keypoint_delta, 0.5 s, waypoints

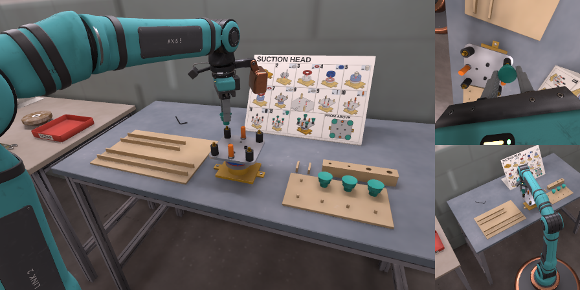R 0 328 736, 0 100 0, -14 0 99, 36. Camera 1315, -4 51 86, 100 8 0

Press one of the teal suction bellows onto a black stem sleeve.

R502509499498500511501500489
